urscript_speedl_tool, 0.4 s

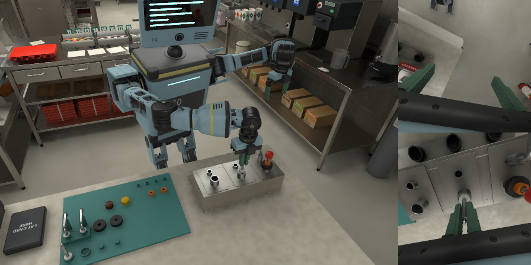R 190 721 762, 0 100 0, 94 0 34, 9. L 384 610 1130, 0 100 0, 84 0 54, 110. Base. Camera 906, 1 60 80, 100 -2 0

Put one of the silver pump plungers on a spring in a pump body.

speedl(in_tool([0.000, -0.001, 0.064, 0.00, 0.00, 0.00]), a=5) # right
rq_move(255) # right
speedl(in_tool([0.000, 0.000, 0.000, 0.00, 0.00, 0.00]), a=5) # left
rq_move(0) # left
set_base([0.000, 0.000, 0.000])
